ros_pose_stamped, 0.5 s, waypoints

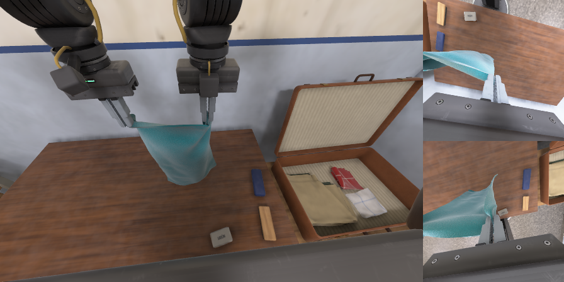R 401 -26 622, 1 2 -100, -1 -100 -2, 4. L 400 167 624, 0 -3 -100, 0 100 -3, 4. Base. Head -6 49. Camera 128 -8 840, 66 -7 -75, -10 -100 0
right_pose: {position: {x: 0.4012, y: -0.0255, z: 0.6224}, orientation: {x: -1.000, y: 0.007, z: -0.005, w: 0.011}}
right_gripper: {position: 0.0044}
left_pose: {position: {x: 0.3997, y: 0.1669, z: 0.6237}, orientation: {x: -0.002, y: -1.000, z: 0.013, w: 0.000}}
left_gripper: {position: 0.0036}
base: {forward: 0.0000, left: 0.0000, turn_left: 0.000}
head: {pan: -0.100, tilt: 0.851}

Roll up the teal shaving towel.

right_pose: {position: {x: 0.3550, y: -0.0279, z: 0.6071}, orientation: {x: -1.000, y: 0.004, z: -0.003, w: 0.008}}
right_gripper: {position: 0.0014}
left_pose: {position: {x: 0.3570, y: 0.1657, z: 0.6085}, orientation: {x: -0.005, y: -1.000, z: 0.009, w: 0.000}}
left_gripper: {position: 0.0007}
base: {forward: 0.0001, left: 0.0000, turn_left: 0.000}
